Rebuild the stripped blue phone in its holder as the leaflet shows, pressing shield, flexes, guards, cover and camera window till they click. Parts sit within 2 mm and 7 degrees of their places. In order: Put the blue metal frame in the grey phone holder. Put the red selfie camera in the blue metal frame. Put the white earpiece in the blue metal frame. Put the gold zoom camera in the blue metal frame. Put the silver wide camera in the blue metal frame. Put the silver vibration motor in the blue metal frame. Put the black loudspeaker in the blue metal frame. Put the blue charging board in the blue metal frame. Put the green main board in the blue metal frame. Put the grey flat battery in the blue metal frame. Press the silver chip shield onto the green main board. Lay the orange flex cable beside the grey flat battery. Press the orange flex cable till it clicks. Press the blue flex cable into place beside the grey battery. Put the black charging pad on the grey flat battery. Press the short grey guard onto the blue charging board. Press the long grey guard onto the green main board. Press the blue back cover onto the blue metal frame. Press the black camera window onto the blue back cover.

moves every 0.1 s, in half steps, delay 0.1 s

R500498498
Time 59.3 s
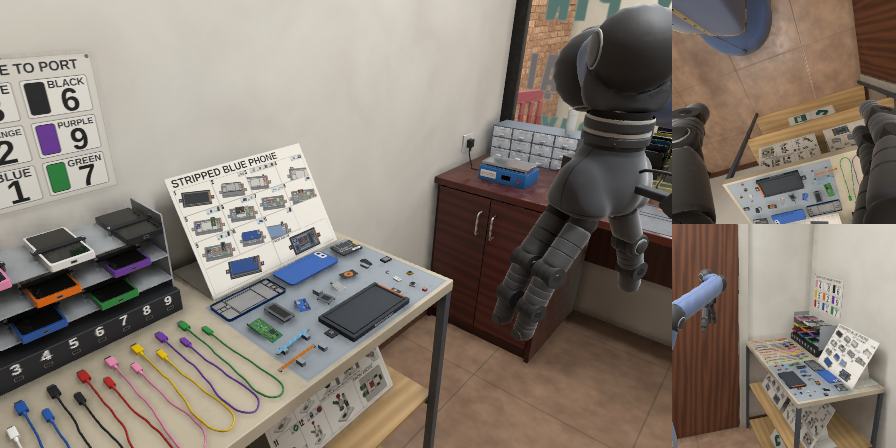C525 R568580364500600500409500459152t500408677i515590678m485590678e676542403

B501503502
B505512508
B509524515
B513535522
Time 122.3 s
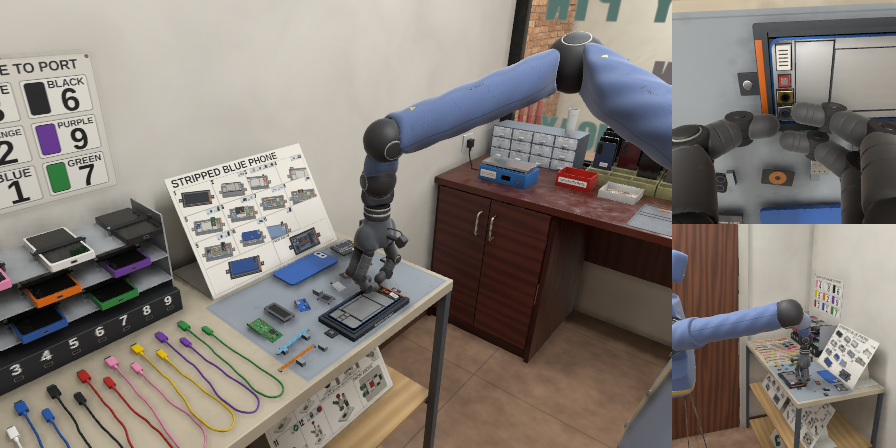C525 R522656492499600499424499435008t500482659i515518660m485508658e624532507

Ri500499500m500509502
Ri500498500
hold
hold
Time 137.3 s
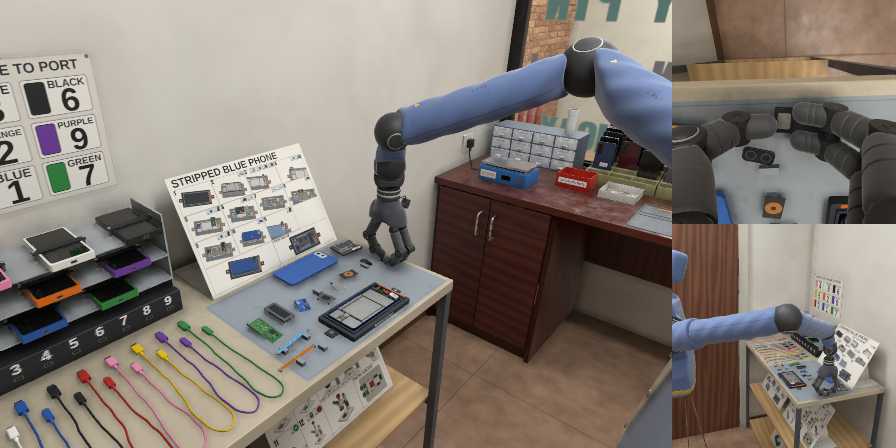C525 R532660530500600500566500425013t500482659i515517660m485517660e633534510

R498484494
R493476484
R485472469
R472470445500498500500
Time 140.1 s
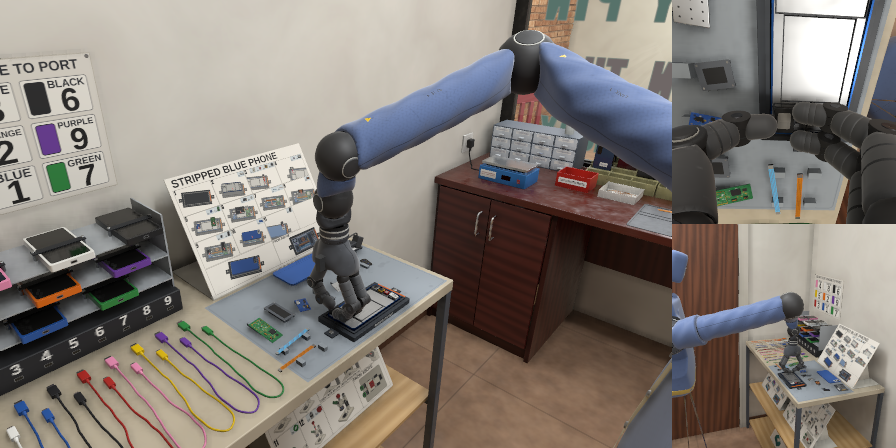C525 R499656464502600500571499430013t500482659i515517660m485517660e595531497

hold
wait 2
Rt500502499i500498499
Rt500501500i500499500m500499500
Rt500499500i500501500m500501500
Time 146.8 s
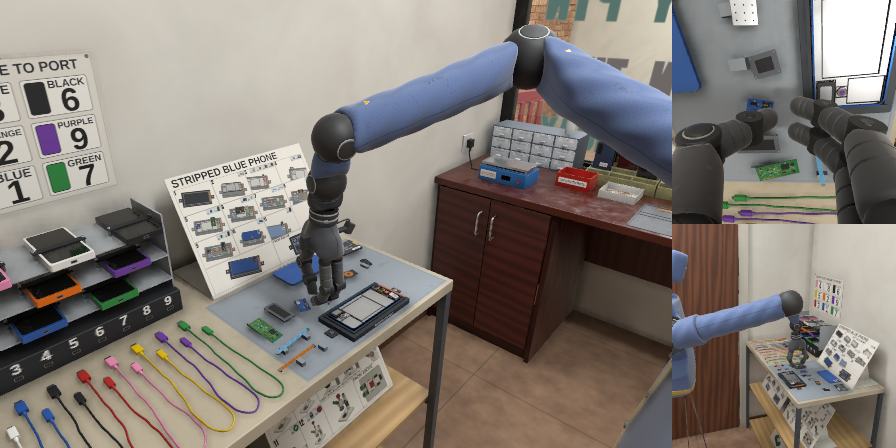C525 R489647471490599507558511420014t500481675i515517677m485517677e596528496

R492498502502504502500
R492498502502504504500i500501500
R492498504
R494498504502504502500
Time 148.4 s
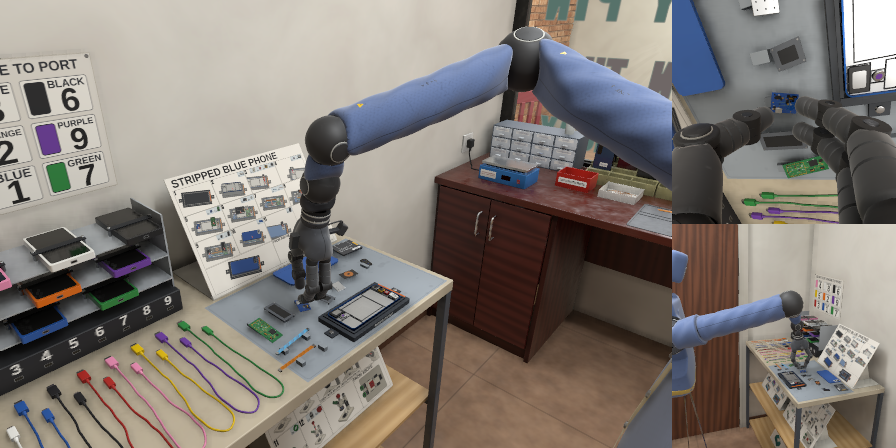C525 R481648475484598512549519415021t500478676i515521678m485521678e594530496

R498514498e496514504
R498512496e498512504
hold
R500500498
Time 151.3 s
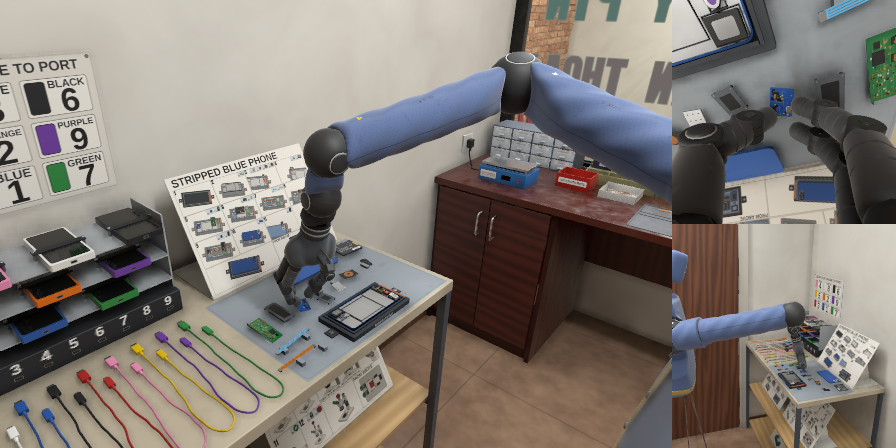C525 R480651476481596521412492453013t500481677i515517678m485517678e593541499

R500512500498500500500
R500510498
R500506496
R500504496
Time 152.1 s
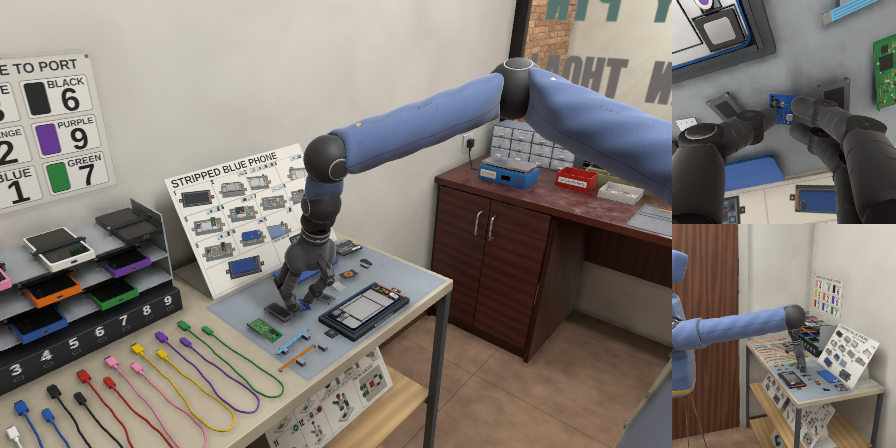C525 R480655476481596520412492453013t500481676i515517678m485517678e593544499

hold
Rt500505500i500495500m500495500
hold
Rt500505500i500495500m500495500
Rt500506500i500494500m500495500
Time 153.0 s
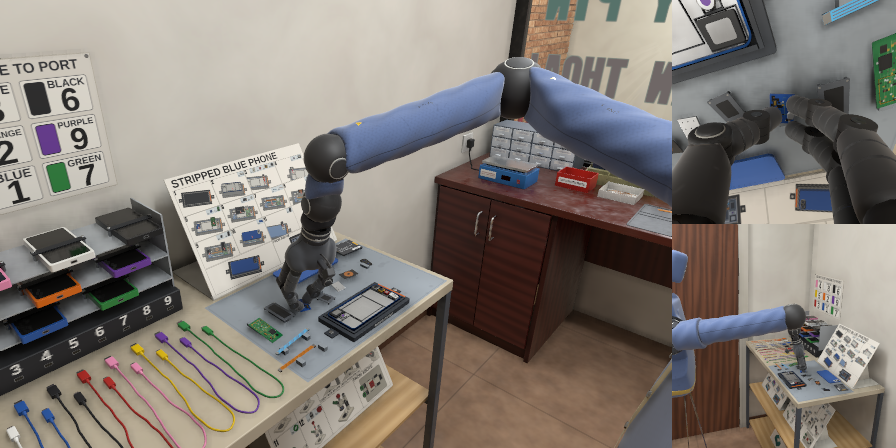C525 R480654476481596520412492453003t500486678i515512680m485512680e593543499

hold
Ri500496498
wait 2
R500494498
R500486496
R508476490498496498500e508484500
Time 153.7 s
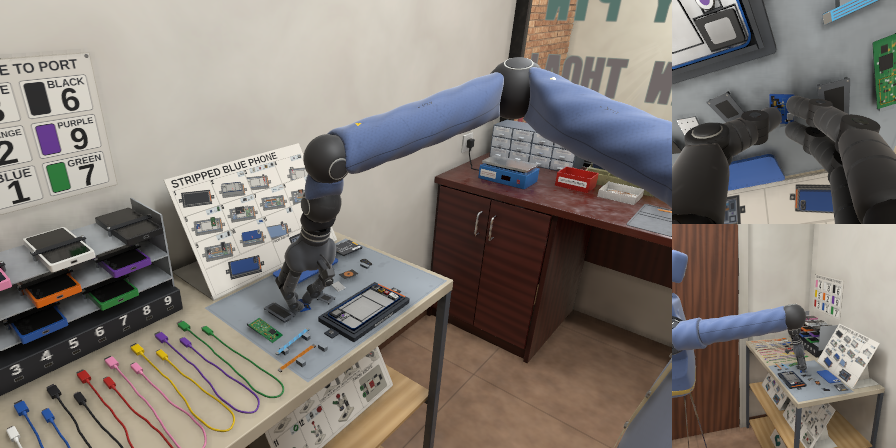C525 R480654476481596520412492453004t500486677i515512678m485512678e593543499

R521470483496492496500e514460497
R539472470492486492500e520448495
R556476456488482488500e524460499
R566484451487478483500e524460497
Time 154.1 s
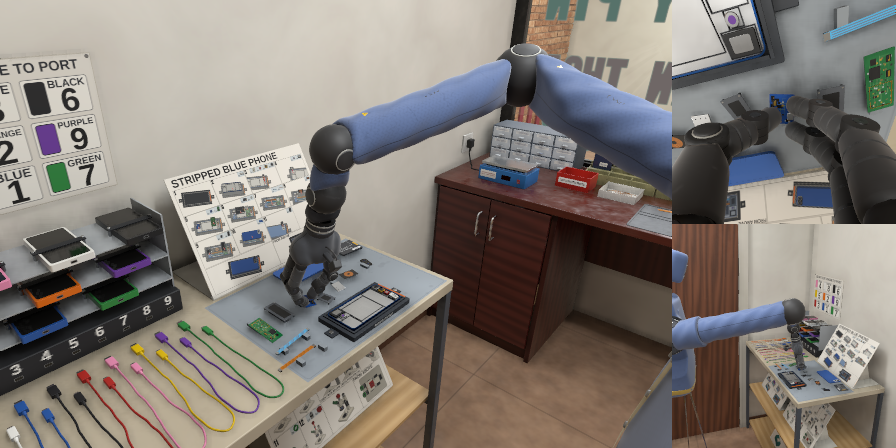C525 R486649472483597515416494447004t500486677i515512678m485512678e597533498

R568492449485476481500e516454491
R566496451487478479500e512470494
R562500452489480482500e508490500
R545506464491484486500
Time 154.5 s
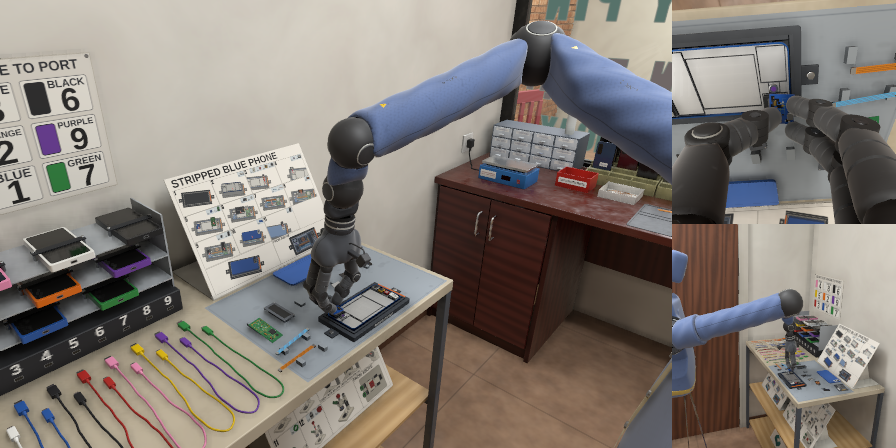C525 R501648461494600505425499434004t500486677i515512678m485512678e601526497

R527508477494490490500
R512508488496496494500
R504506494
hold
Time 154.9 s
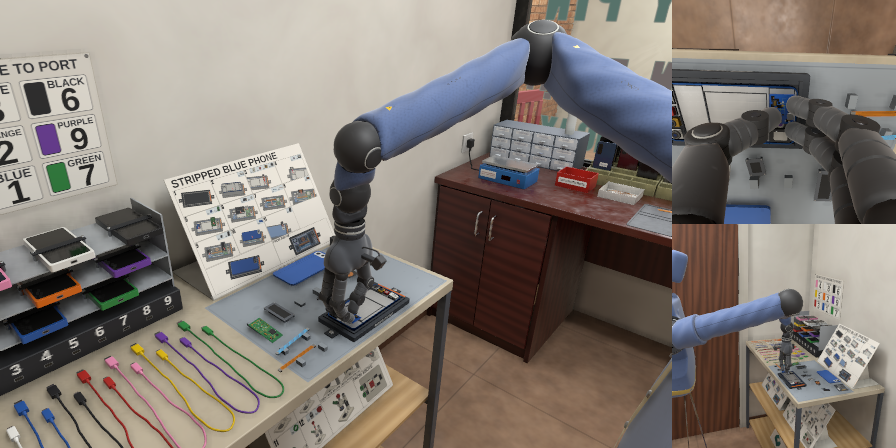C525 R506650458500600501429500429004t500486677i515512678m485512678e601527498

hold
hold
R500502496
R502504496498500500500
R502506496
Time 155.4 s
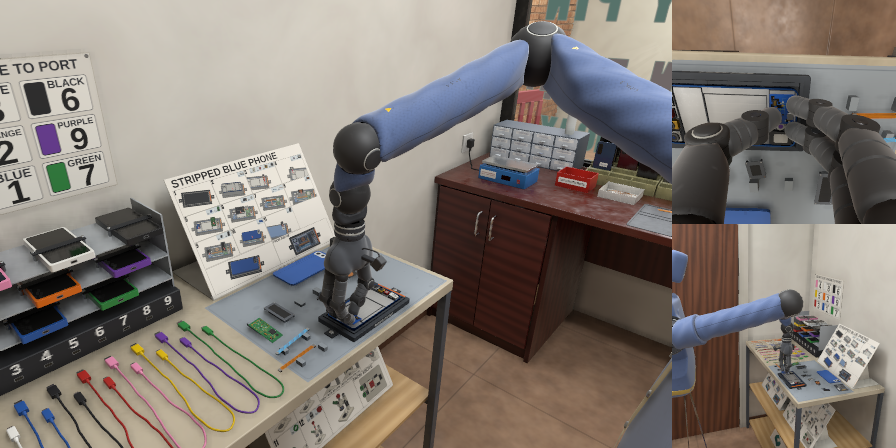C525 R506650457500600500429500429004t500486677i515512678m485512678e601528498

R500504498
hold
hold
hold
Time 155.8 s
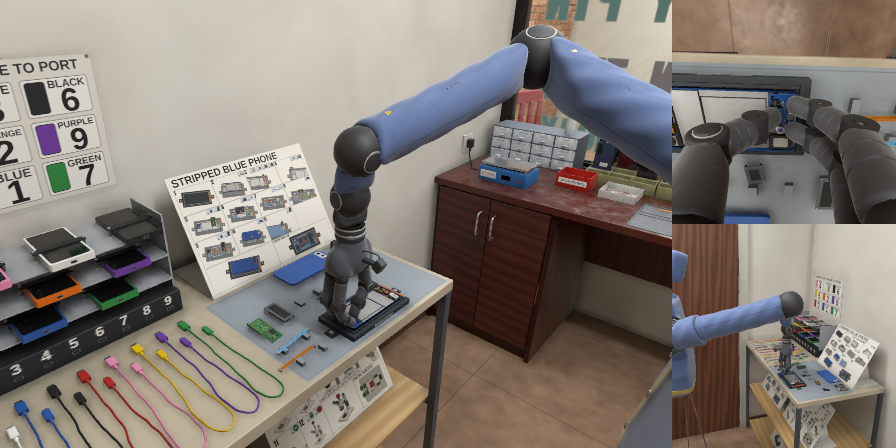C525 R506652457500600500429500429004t500486677i515512678m485512678e601528498

R500498498t500504499i500497499m500497499
Rt500501499i500500499m500500499
Rt500497500i500504500m500503500
Rt500496500i500505500m500504500
Rt500496500i500505500m500505500
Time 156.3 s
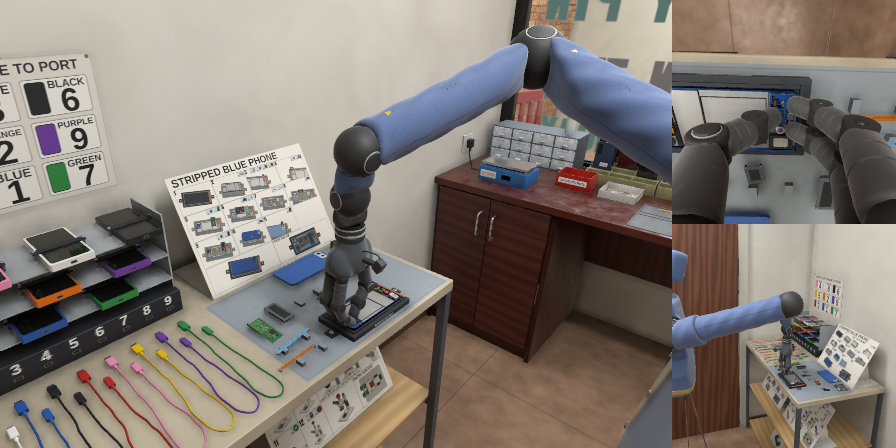C525 R506652457500600500429500429007t500485677i515514678m485514678e601528498

Rt500498500i500503500m500503500
Rm500501500
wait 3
R500496496
hold
R500492498
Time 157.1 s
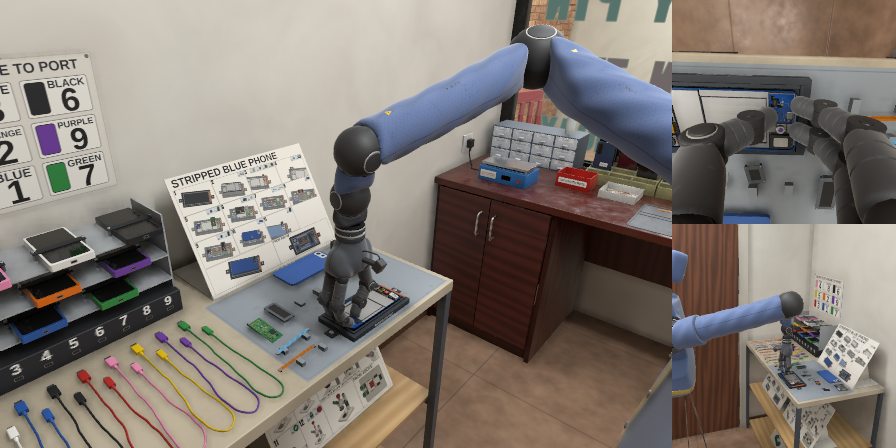C525 R506651457500600500429500429013t500482677i515517678m485516678e601528498

R500490498
R500490498i500499500
hold
hold
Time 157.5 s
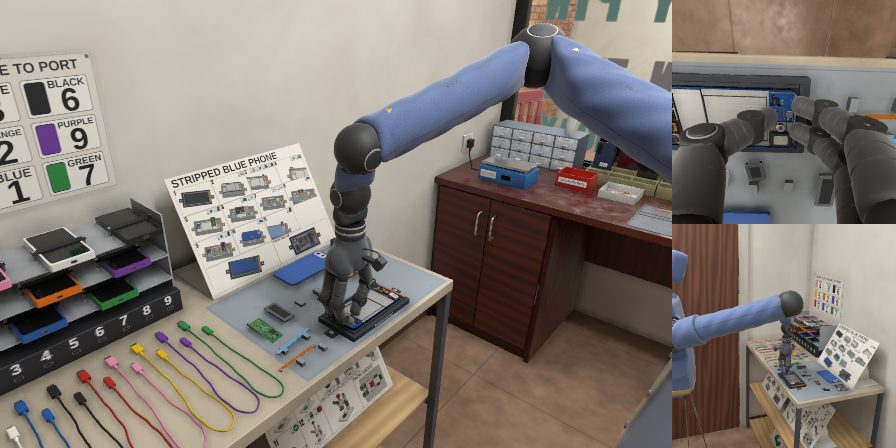C525 R507650457500600500429500429013t500482677i515517678m485517678e601527498

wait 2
R500492496
R500486496
R500482498
R500484498
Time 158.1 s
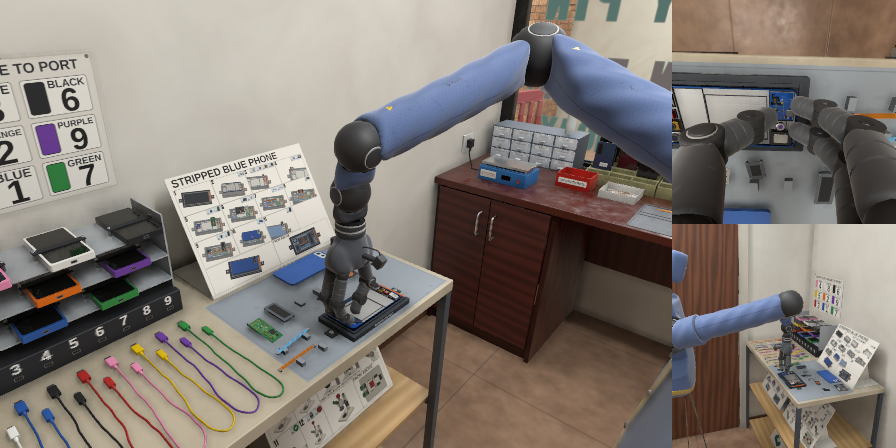C525 R507648457500600500429500429012t500482677i515516678m485517678e602526498

R498488498
hold
hold
hold
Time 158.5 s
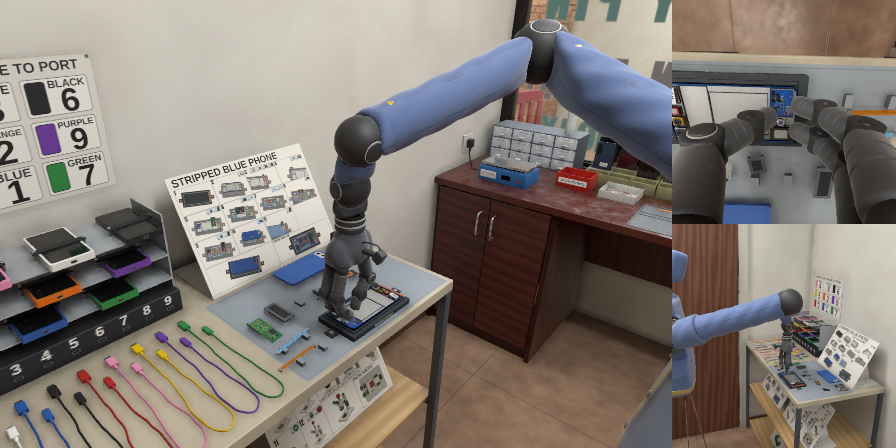C525 R506647457500600500429500429012t500482677i515516678m485517678e602526498

Rt500492500i500509500m500509500
Rt500483500i500517500m500517500
Rt500476500i500524500m500524500
Rt500474500i500527500m500527500
Rt500473500i500528500m500527500
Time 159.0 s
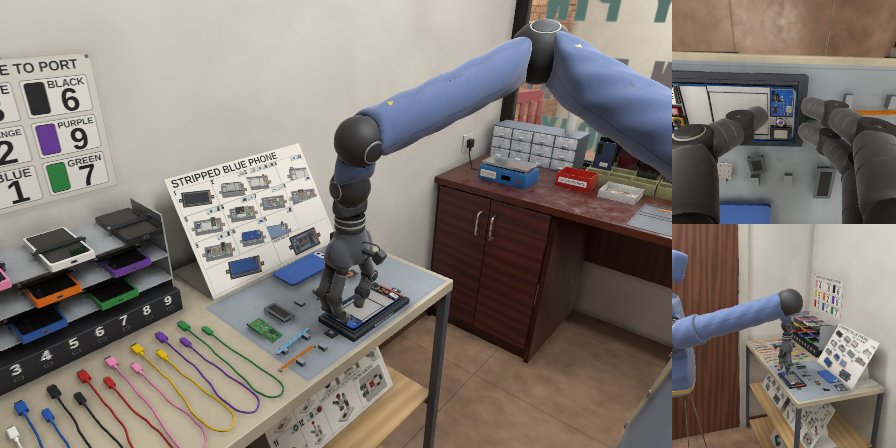C525 R506647457500600500429500429051t500462677i515535678m485535678e602526498

Rt500473500i500528500m500528500
Rt500474500i500528500m500528500
Rt500475499i500526499m500527499
Rt500475499i500525499m500519500
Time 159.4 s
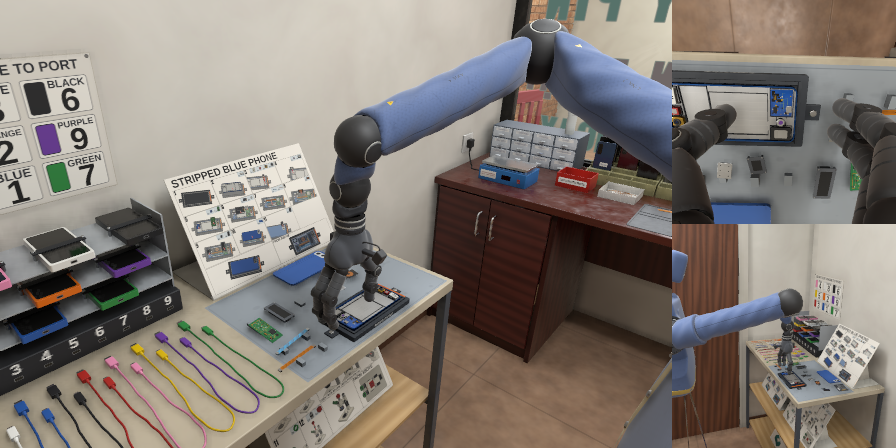C525 R506647457500600500429500429119t500429677i515570679m485570679e602526498

Rt500484500m500512500
Rm500509500
Rt500497499
R496498492t500499499
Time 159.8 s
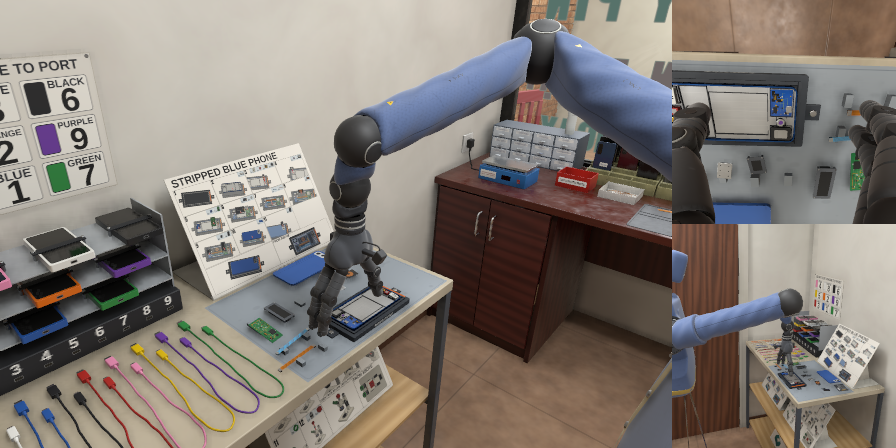C525 R506647457500600500429500429152t500409677i515591678m485589678e602526498

R489498486500500502500
R475498471498500504500e480506493
R460498456496500504500e467506487
R452498446496500504500
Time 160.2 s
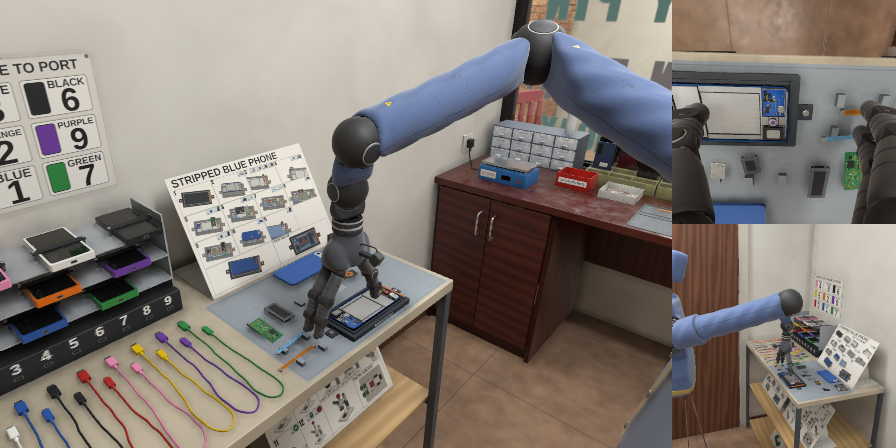C525 R503647453498600498429498429152t500408676i515591678m485590678e597526496

R448500442496500506500
R456504450496500506500
R471508467
R485508481
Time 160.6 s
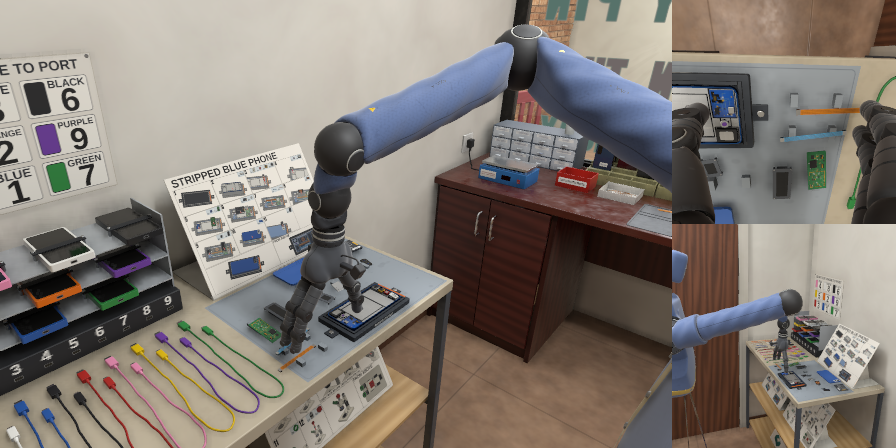C525 R493648442496600496429494430152t500408676i515591678m485590678e589529493

R494506492
R498502496
R500500498
hold
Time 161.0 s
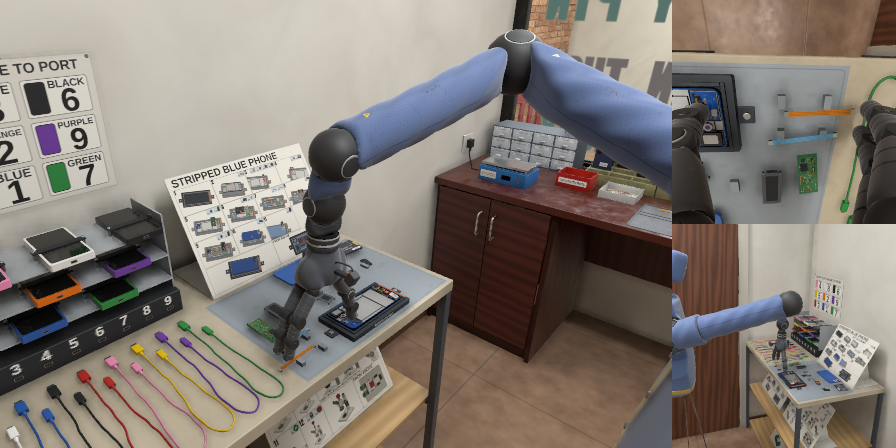C525 R492650441495600495429493430152t500408676i515591678m485590678e588530493

hold
hold
R500502498
R500506498
R500506498
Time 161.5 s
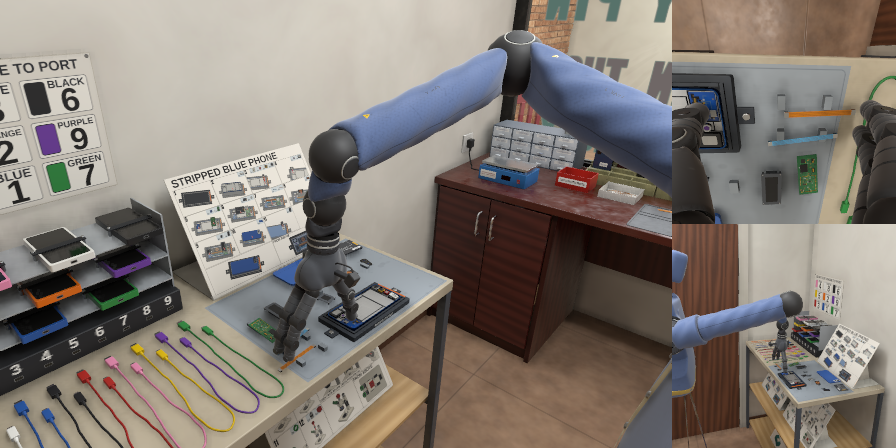C525 R492650441495600495429493430152t500408676i515591678m485590678e588531493

R500504496
R500504496
Re500502502
R500500498t500500501
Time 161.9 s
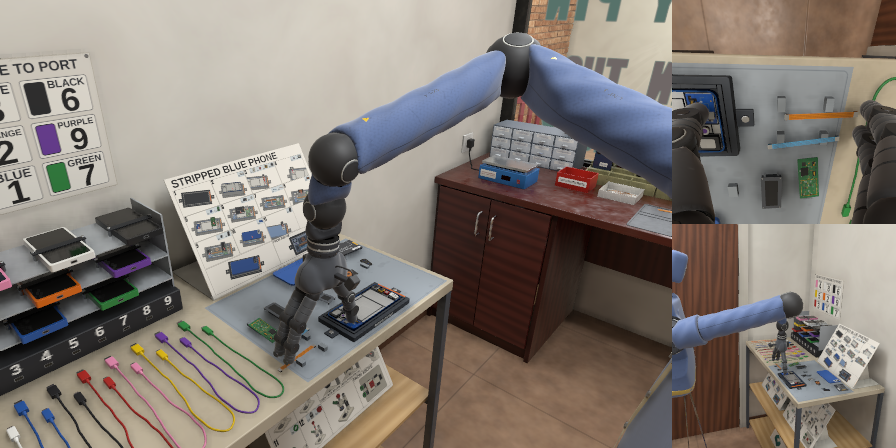C525 R492651441495600495429493430152t500408676i515591678m485590678e588531493

hold
R500500498
R500500498
Rt500501500
R500500498498498502500
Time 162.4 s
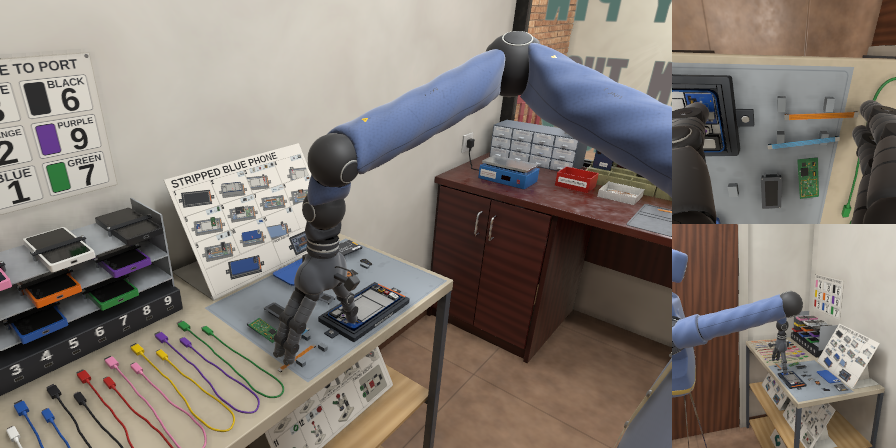C525 R492652441495600496429494430152t500407677i515591678m485590678e587531493

hold
hold
R500500496
hold
R500500494
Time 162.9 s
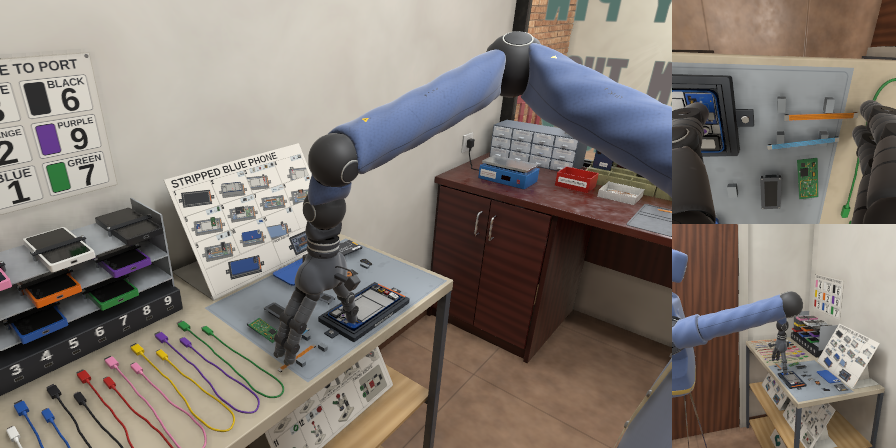C525 R492652441495600495430493429152t500407676i515591678m485590678e588531493

R500500494t500502501
R500500494
hold
R500496496
R500494496
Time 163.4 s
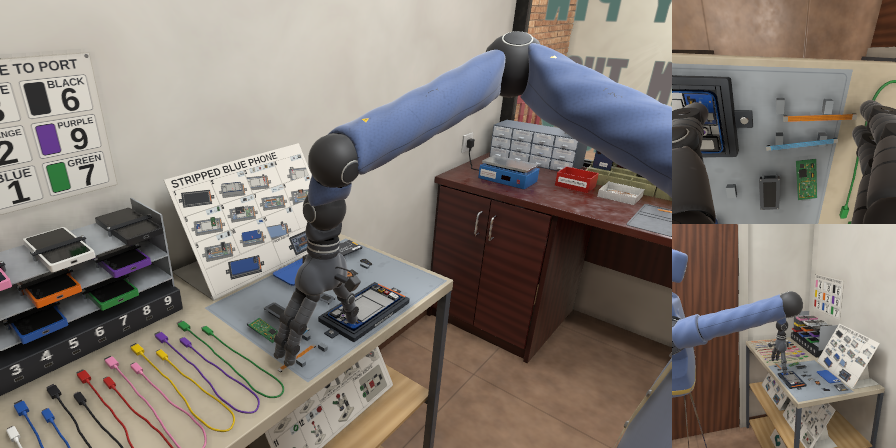C525 R492652440495600495430493429152t500407676i515591678m485590678e588531493

R500488498t500503501
R498482498
R498478498500502500500t500501501
R500478496t500499500
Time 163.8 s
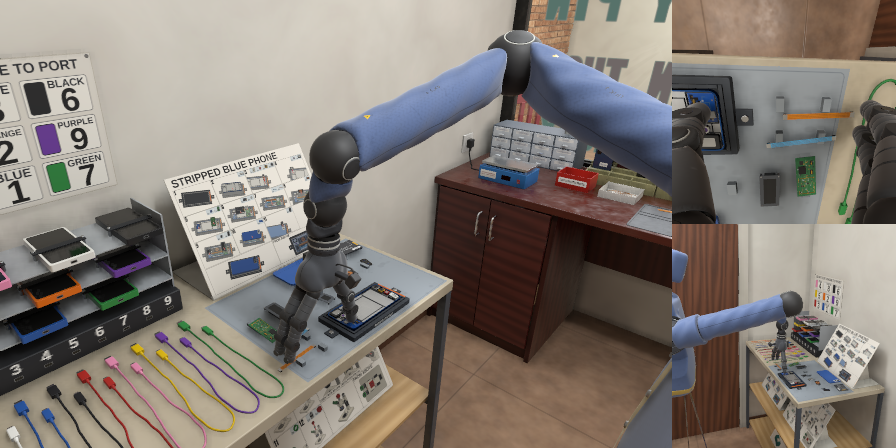C525 R492649440495600495430493429152t500410677i515591678m485590678e589530493

R500484496t500498499
hold
hold
hold
